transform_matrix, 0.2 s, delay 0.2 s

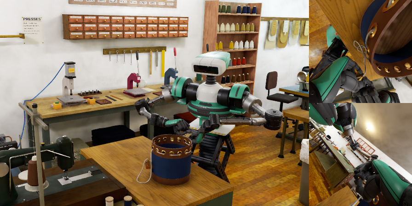R 361 9 1040, 4 73 -68, -20 67 71, 0, tips 17 35 106, 19 55 108, 7 44 67, -10 42 59, -21 41 54. L 388 19 1041, -12 -99 -12, 13 -14 98, 9, tips 15 -30 125, 15 -65 126, 6 -43 75, -10 -40 66, -22 -39 59. Base. Camera 2010 835 1708, -81 -52 -25, -54 84 2
right matrix: -0.979 -0.201 0.037 0.361 -0.110 0.670 0.734 0.009 -0.172 0.715 -0.678 1.040; gripper: 0.000; thumb: 0.017 0.035 0.106; index: 0.019 0.055 0.108; middle: 0.007 0.044 0.067; ring: -0.010 0.042 0.059; little: -0.021 0.041 0.054
left matrix: 0.985 0.129 -0.119 0.388 -0.101 -0.139 -0.985 0.019 -0.143 0.982 -0.124 1.041; gripper: 0.009; thumb: 0.015 -0.030 0.125; index: 0.015 -0.065 0.126; middle: 0.006 -0.043 0.075; ring: -0.010 -0.040 0.066; little: -0.022 -0.039 0.059
base: 0.000 0.000 0.000

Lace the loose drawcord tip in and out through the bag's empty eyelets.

right matrix: -0.979 -0.202 0.037 0.361 -0.110 0.670 0.734 0.008 -0.173 0.715 -0.678 1.040; thumb: 0.018 0.039 0.105; index: 0.020 0.051 0.106; little: -0.021 0.041 0.053
left matrix: 0.985 0.128 -0.119 0.387 -0.101 -0.139 -0.985 0.019 -0.143 0.982 -0.124 1.042; gripper: 0.002; thumb: 0.015 -0.035 0.125; index: 0.015 -0.060 0.126; ring: -0.010 -0.040 0.065; little: -0.021 -0.039 0.059
